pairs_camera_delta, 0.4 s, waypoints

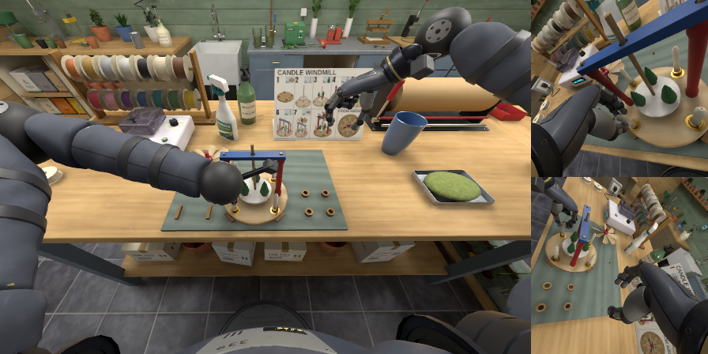R 213 -149 485, 1 66 75, -89 -34 30, 45, tips 15 16 125, 24 77 125, 7 77 125, -10 40 66, -21 39 59. L -97 57 512, 4 64 77, 42 69 -59, 13, tips 15 -31 125, 24 -59 126, 5 -60 126, -10 -43 56, -22 -42 51. Base. Head -3 49. Camera 525, 0 -66 -75

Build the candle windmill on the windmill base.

R: position x=+0 y=+0 z=+0 grip=+1 thumb thumb_x=+0 thumb_y=+0 thumb_z=+0 index index_x=+0 index_y=+1 index_z=+0 middle middle_x=+0 middle_y=+0 middle_z=+0 ring ring_x=+0 ring_y=+0 ring_z=+0 little little_x=+0 little_y=+0 little_z=+0 | L: position x=-20 y=-96 z=-85 rotation rx=+0.1 ry=+0.6 rz=+1.5 grip=+21 thumb thumb_x=+0 thumb_y=+9 thumb_z=+0 index index_x=-1 index_y=-12 index_z=+0 middle middle_x=+1 middle_y=-11 middle_z=-1 ring ring_x=+0 ring_y=+3 ring_z=+8 little little_x=+1 little_y=+2 little_z=+7 | base forward=+0 left=+0 turn_left=+0.0 | head pan=-0.1 tilt=+0.0
